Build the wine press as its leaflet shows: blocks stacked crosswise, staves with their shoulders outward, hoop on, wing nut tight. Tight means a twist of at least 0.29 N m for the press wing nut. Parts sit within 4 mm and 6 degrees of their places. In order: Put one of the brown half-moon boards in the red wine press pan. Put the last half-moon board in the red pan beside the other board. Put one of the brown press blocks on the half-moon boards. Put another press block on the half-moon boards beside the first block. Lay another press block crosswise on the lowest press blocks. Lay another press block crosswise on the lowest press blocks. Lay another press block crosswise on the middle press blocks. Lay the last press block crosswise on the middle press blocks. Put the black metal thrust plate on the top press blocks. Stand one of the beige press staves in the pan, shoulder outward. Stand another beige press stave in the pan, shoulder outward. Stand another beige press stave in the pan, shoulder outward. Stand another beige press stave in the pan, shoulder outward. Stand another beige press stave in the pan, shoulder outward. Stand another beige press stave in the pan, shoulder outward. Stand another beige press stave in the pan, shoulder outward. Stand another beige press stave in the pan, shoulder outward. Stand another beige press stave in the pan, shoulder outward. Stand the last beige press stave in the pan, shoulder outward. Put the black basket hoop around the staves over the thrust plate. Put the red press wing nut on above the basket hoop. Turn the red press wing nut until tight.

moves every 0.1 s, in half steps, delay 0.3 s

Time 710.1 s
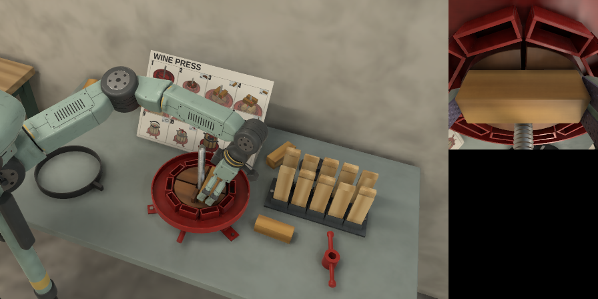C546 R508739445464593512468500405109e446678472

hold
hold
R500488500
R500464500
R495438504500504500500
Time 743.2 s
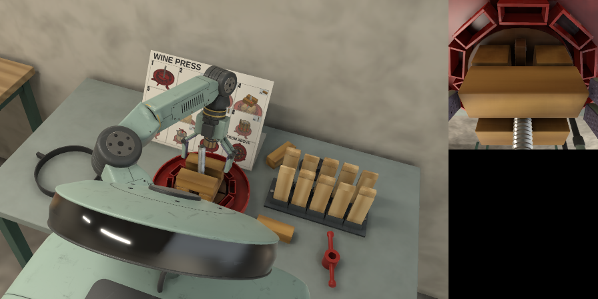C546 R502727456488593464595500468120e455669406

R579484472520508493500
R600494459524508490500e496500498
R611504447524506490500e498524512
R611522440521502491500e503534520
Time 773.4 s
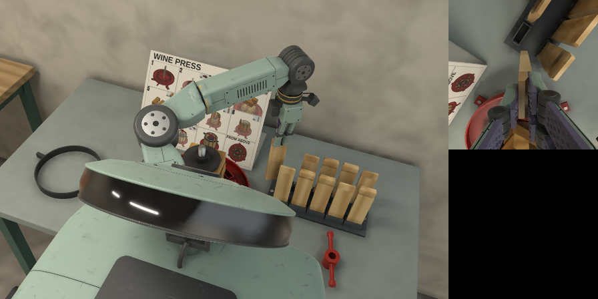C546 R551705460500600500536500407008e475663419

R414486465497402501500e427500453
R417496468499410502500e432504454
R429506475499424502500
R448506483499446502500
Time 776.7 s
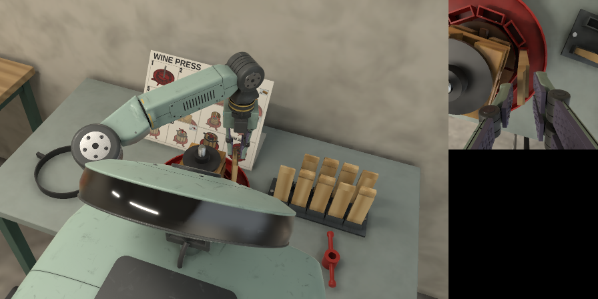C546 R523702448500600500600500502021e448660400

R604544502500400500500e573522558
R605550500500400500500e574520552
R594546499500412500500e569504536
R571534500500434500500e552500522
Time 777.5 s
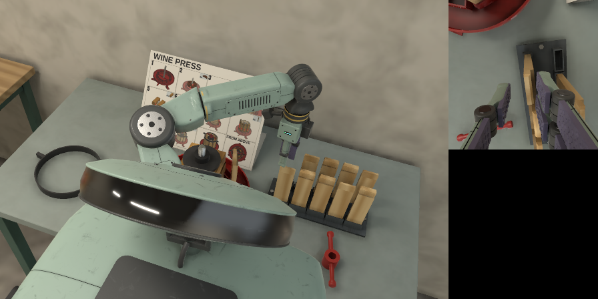C546 R558711449499600499540501592027e474663419

hold
R497520501
R498538499
R498546499
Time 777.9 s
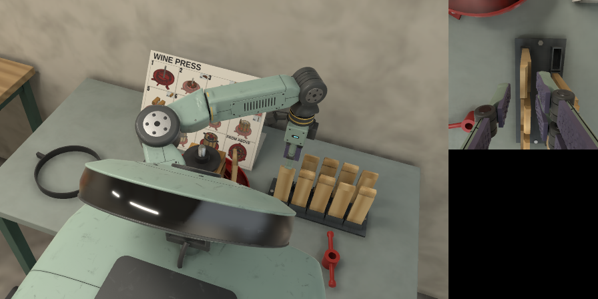C546 R560712449500600499532501595027e476664420

R500538500
R500528500
R500516500500502500473
hold
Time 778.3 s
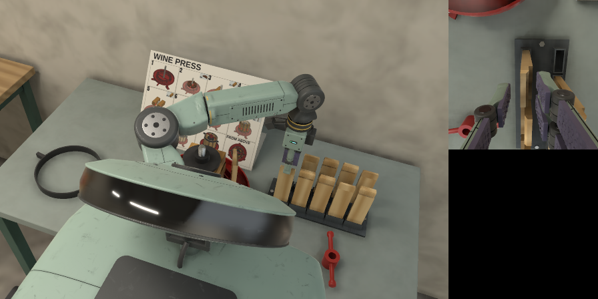C546 R560718449500600499532501595027e475666421

hold
hold
hold
hold
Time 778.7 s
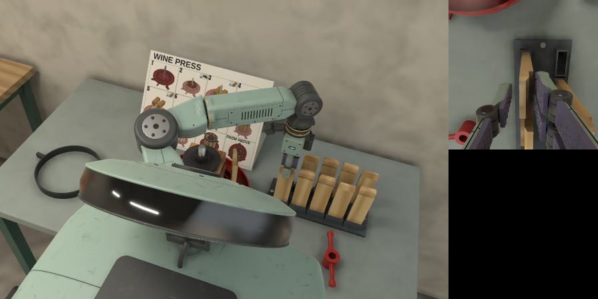C546 R560722449500600499533501595021e474668421

hold
hold
R500496500
R500476500
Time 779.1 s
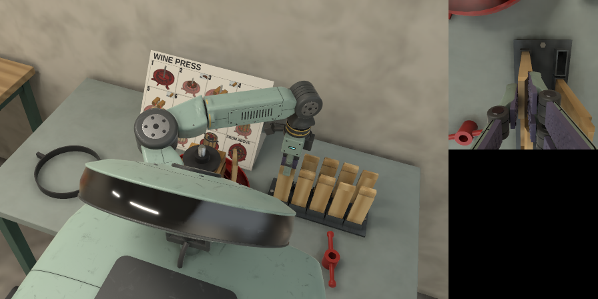C546 R560722449500600499533501595008e474668421

R499454502
R490444506500504500500
R474446513500510500500
R445442529500524500500
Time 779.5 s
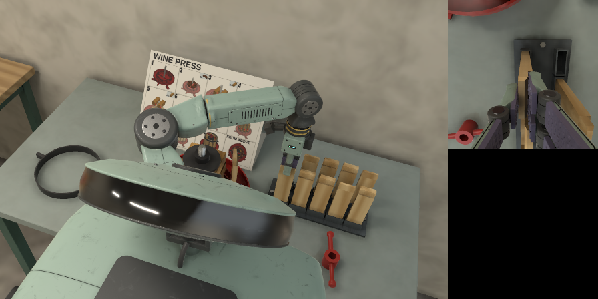C546 R560721449500600499533501595008e474667421

R419436544500538500500e459502484
R402436554500544500500e455506482
R400448550500542500500e457508483
R394468536502542501500
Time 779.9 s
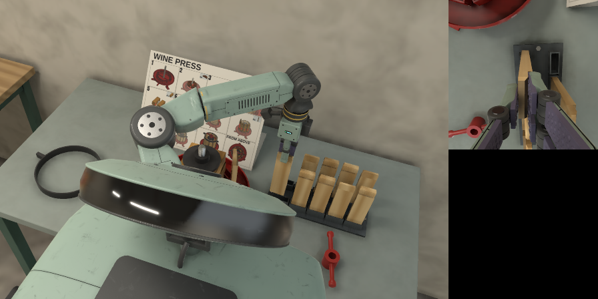C546 R555709452500600499540501592008e472664418

R390486517502544501500
R402502504499540502500
R422508496499532502500
R460506494499518502500
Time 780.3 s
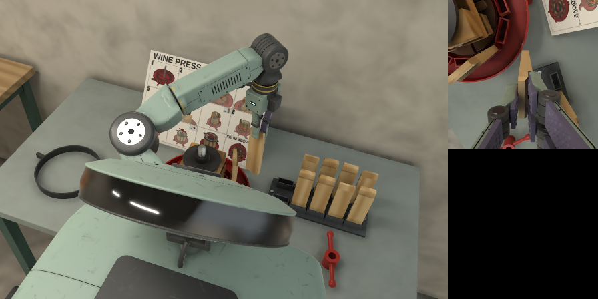C546 R534698461501600499566500575008e462666414

R486502497
hold
R500500500500500500500
R500500500
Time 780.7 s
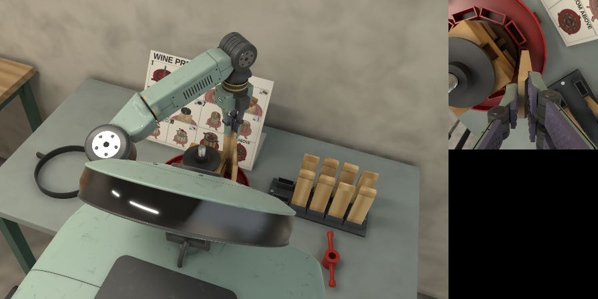C546 R518699461500600500581500558008e451669409

R503504499
R503510499501500503500
R503518499
R500524500
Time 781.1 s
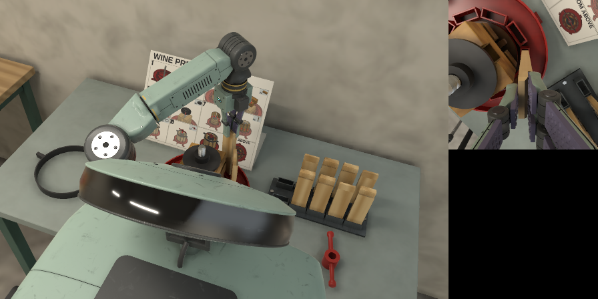C546 R517699461500600499582500558008e451669409

R500530500
R500534500e491506495
R500532500e491498491
R500526500e491494491
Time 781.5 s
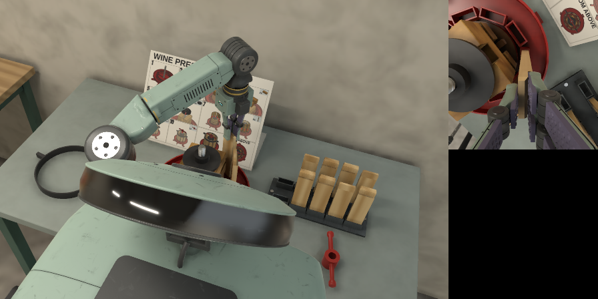C546 R518702461499600500582501558008e451670409

R500516500e496496495
R500506500e497498496
Re500502500
hold
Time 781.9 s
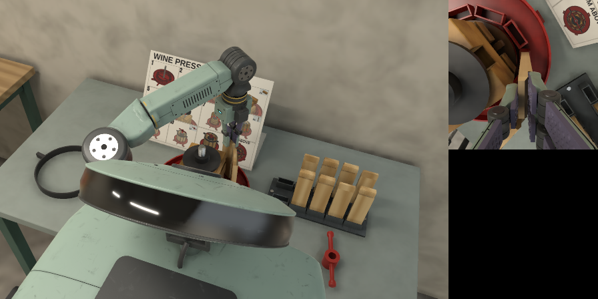C546 R518709461499600500582501558008e449671408

R500504500500502500514
R500504500500502500513
hold
hold
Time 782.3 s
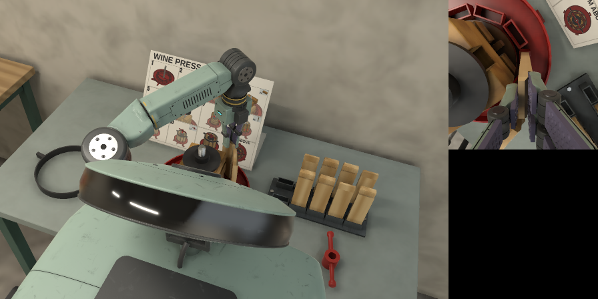C546 R518709461499600500582501558008e449671408

hold
hold
R500498500
R500480500
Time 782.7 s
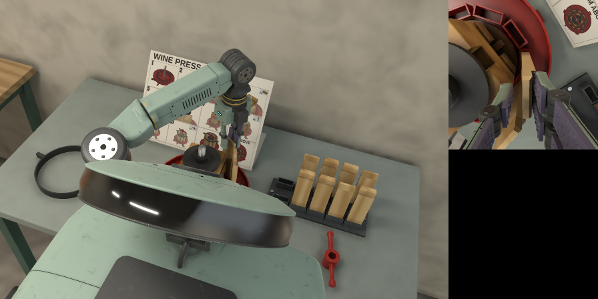C546 R518710461499600500582501557021e449671408

R502458501500498500500
R511450501500496500500
R526462498500492500500
R562476500500480500500
R595490497500470500506
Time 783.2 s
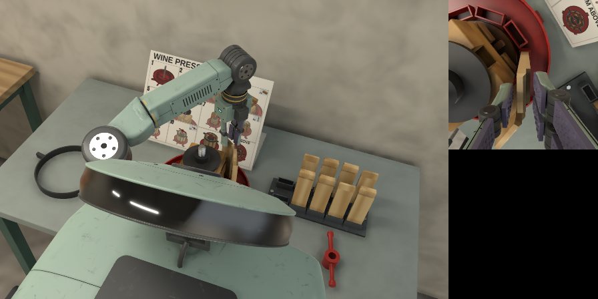C546 R518706461499600500582501558021e450669407

R622506498500462500500
R631522499500460500500
R632532499501460498500
R631536499501462498500
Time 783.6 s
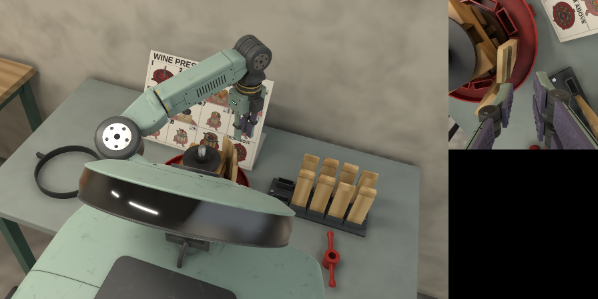C546 R529700461499600499574501567021e459663411

R626538498501464498500
R624538499501466498500
R605532500503470499500
R574524502503478499500
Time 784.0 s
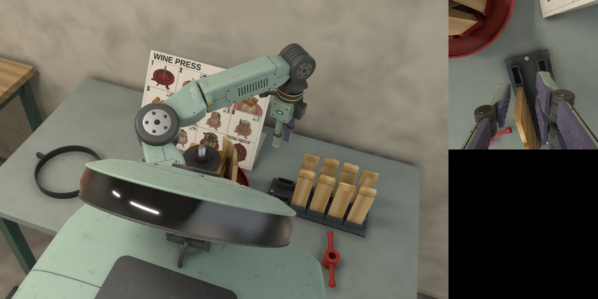C546 R556705461499600499552501585027e478661419

R542512502
R515506501501496498500
hold
hold
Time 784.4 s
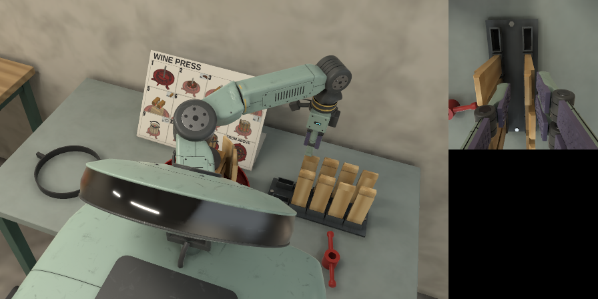C546 R577712461499600499534501594027e496662424

hold
hold
R497518501
R497538501e488524509
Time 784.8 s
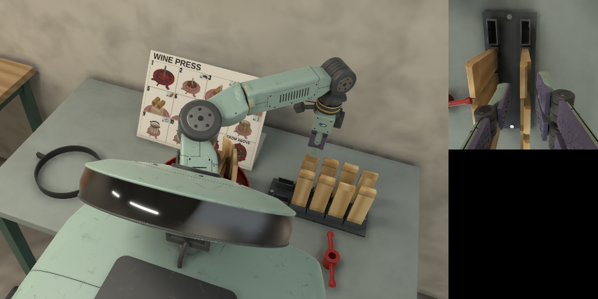C546 R579712461500600500532500595027e498663424

R497546501e492526511
R500538500
R500524500
R500516500500500500473
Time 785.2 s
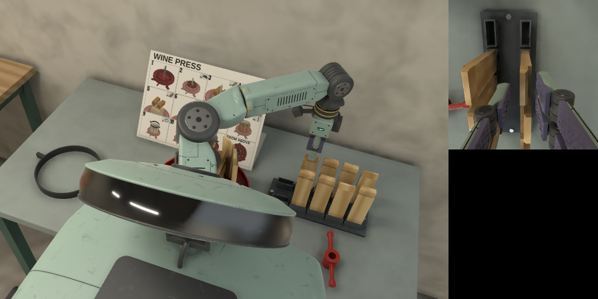C546 R579717461500600500532500595027e497665425

hold
hold
hold
hold
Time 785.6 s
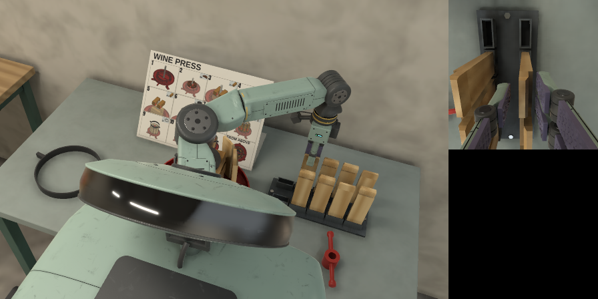C546 R579722461500600500532501595025e496667426

hold
hold
hold
R500496500
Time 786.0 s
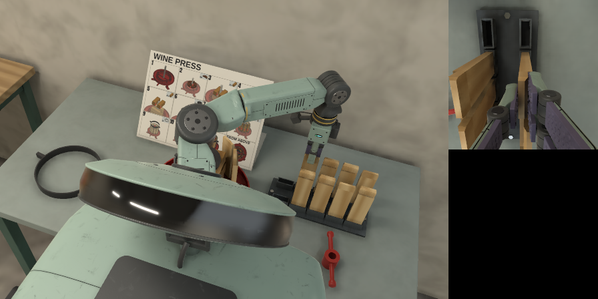C546 R579722461500600500532501595008e496668426

R500478500
R497456501
R492450502500502500500
R477452505500504500500
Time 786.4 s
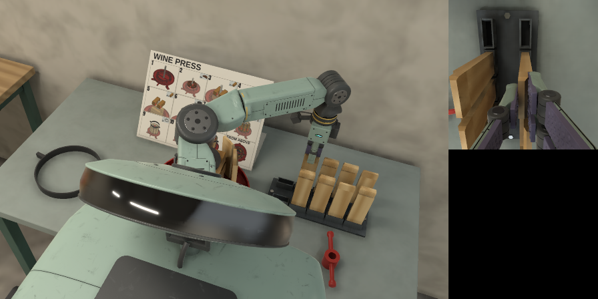C546 R579722461500600500532501595008e496667426

R444454515500508500500
R410450524500512500500
R391442529500512500500
R386440529500510500500
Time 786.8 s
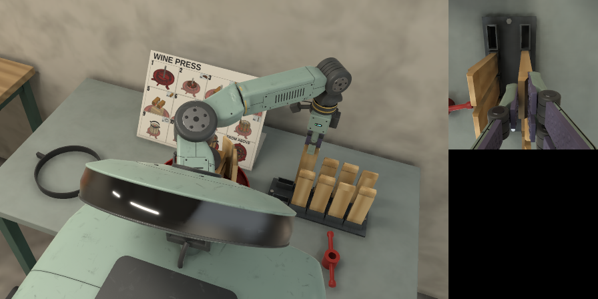C546 R575712462500600500534500594008e495664424

R385444526499504502500
R385456524499498502500
R378474515499494502500
R369492510500492500500e413506464
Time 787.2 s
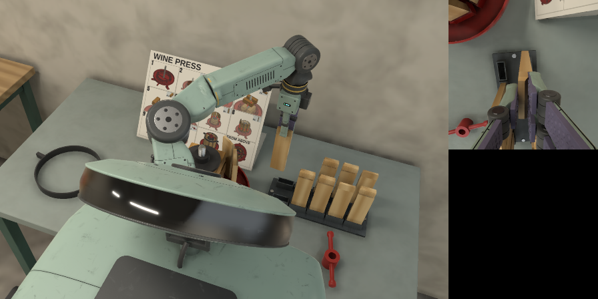C546 R553700467501600500541500591008e481660419

R367506502500490500500
R368514501497490501500
R390516497499492502500
R420514497499496502500
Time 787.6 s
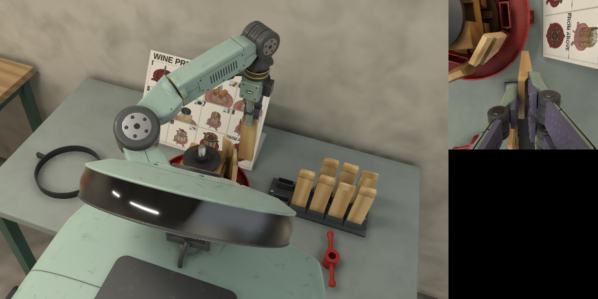C546 R528696470501600500537500593008e466658412

R457508499499498502500
hold
R500500500
hold
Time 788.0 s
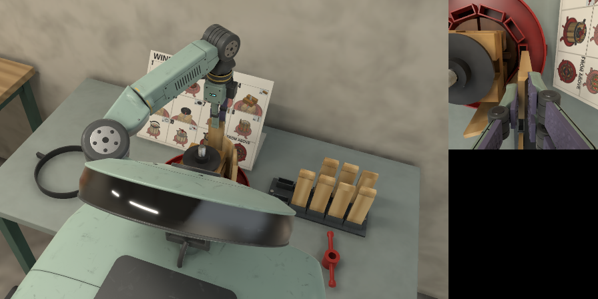C546 R507699469500600500532500595008e451661404

hold
R501504498
R503510499
R501516498502498501500
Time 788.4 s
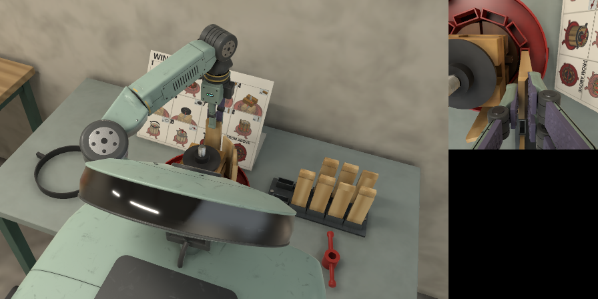C546 R506699469500600499532501595008e450661403

R500522500
R500528500500500500500
R500534500
R500534500
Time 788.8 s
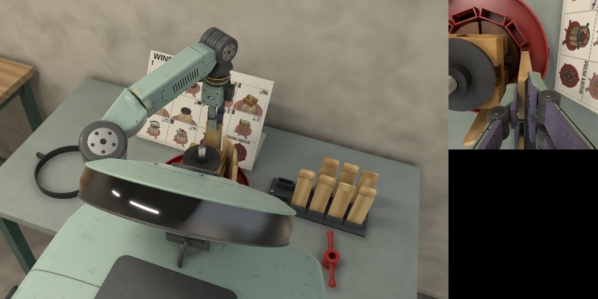C546 R507701469499600500531500595008e450661403

R500528500
R501516498
R501506498
hold
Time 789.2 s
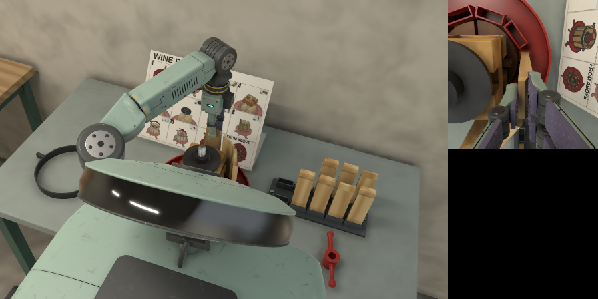C546 R506708469499600500532500595008e448664403

hold
R500502500500500500514
R500502500500500500513
hold
hold
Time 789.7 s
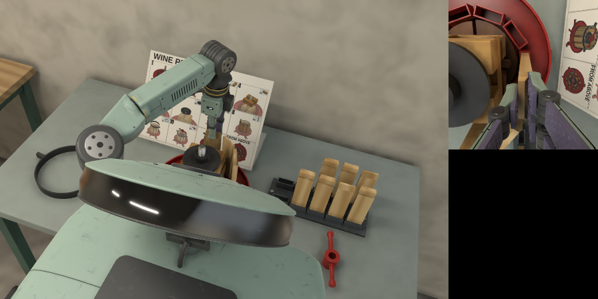C546 R506709469499600500532500595008e448665403

R500500500
hold
R500488500
R500468500
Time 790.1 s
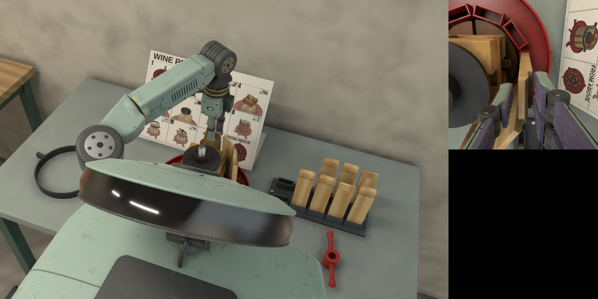C546 R507710469499600500532500595021e447665403

R504454500
R514458499
R541468495
R576478491
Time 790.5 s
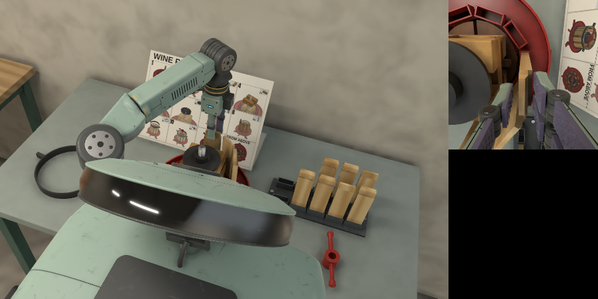C546 R506707469499600500532500595021e448664403

R608490486500500500506e560490537
R621504484e566500545
R624514481e568522555
R629518481e575524555
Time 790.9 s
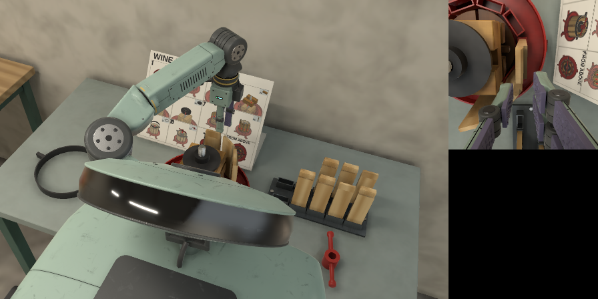C546 R515699468500600500532500595021e454660405

R626522482
R627524480
R627526480
R627528480
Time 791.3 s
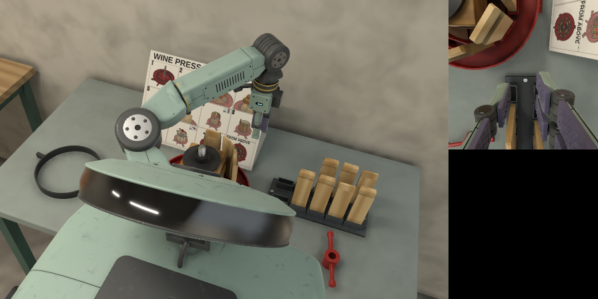C546 R540701465499600500532500595027e468662416

R624526481499500497500
R626526482
R614524483
R589520487
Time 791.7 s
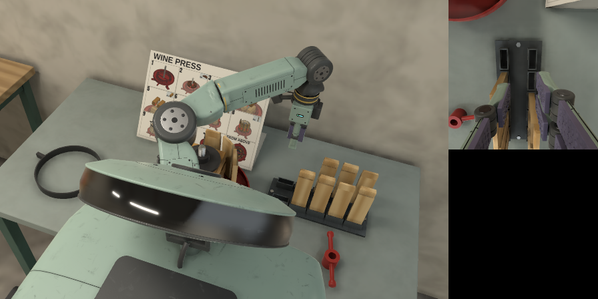C546 R566707461499600500532501595027e487663423

R557512492
R524506497
hold
R499500502
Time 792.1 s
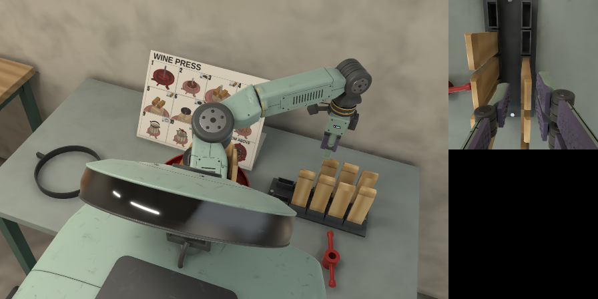C546 R589712458499600499532501595027e507665425

hold
hold
R500520500
R499538502500502500500
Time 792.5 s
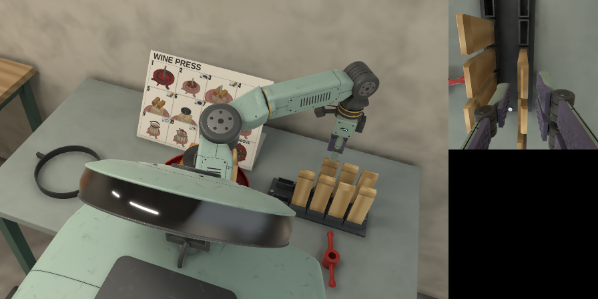C546 R592712458500600499532501595027e509666425

R499546502
R500540500
R500526500e496518507
R500514500500500500473
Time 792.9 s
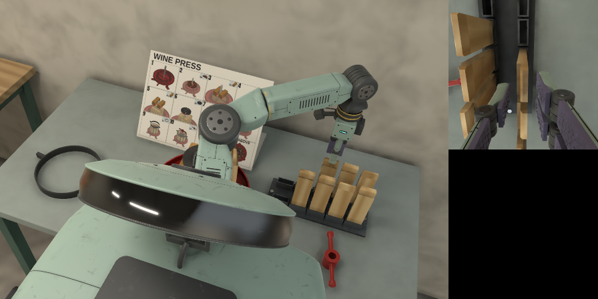C546 R592716458500600499532501595027e509667426

R500506500
hold
hold
hold
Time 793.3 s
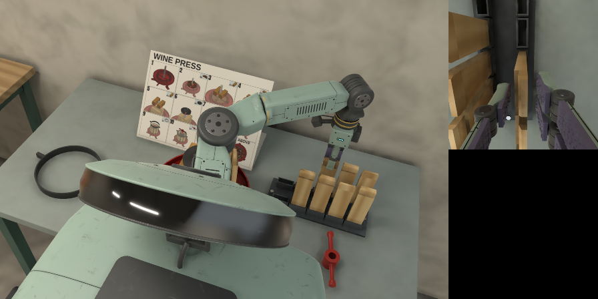C546 R592722458500600499533501595025e508671427

hold
hold
hold
R500496500
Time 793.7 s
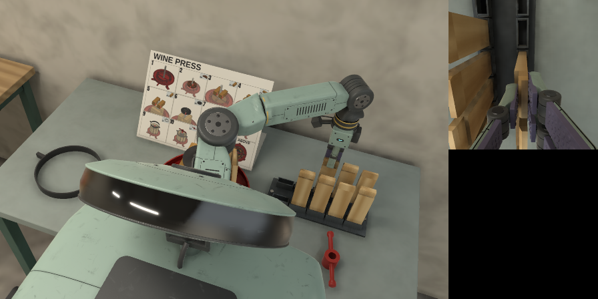C546 R592722458500600499533501595008e508671428

R500478500
R499456502
R491450504500506500500
R478456511500514500500
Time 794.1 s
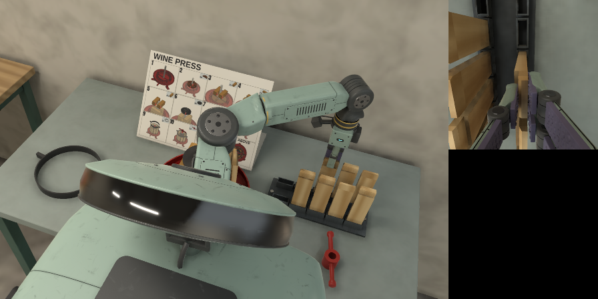C546 R592722458500600499533501595008e508671427

R448462524500534500500
R420460538500554500500
R396460548500570500500
R387462552500576500500
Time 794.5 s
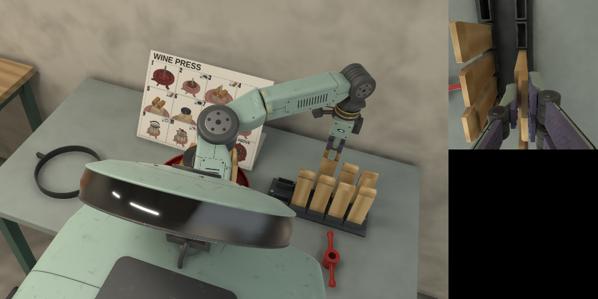C546 R591713459500600499537501593008e508667426

R380466553500578500500
R378470552500576500500
R379474550500574500500
R377476549499574502500
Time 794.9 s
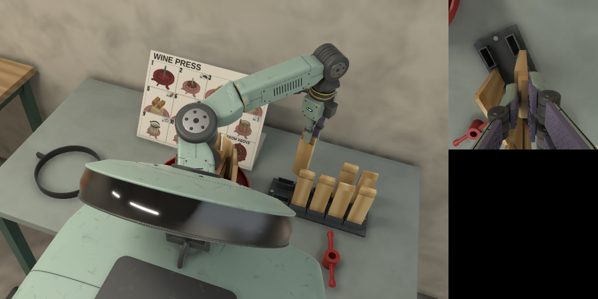C546 R571705468500600500573500568008e495666425

R377478547499574502500
R378480545502576501500
R378484540502580501500
R376486530500586500500
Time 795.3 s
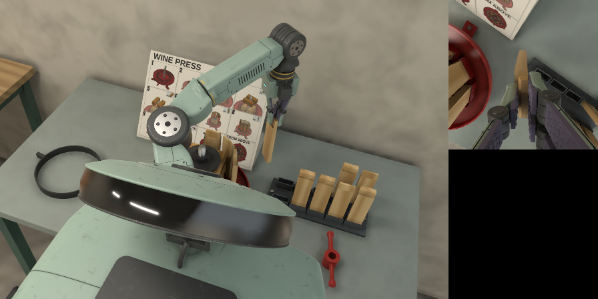C546 R546699478500600499598500520008e480668423

R378494506500592500500e432500470
R387502477500594500500e417500457
R396508448500596500500e403498440
R410512430498592499500e403500431
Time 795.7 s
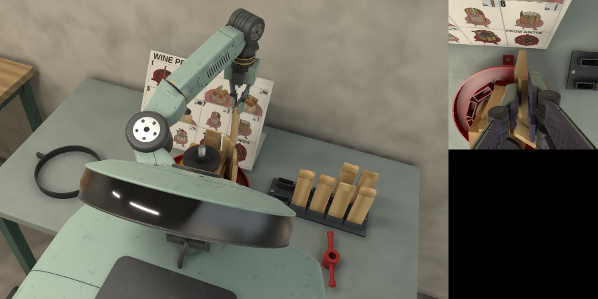C546 R520696486500600499593500464008e469669419

R434514432498574499500e423504440
R457512445497552501500
R481506469497528501500
R496502491
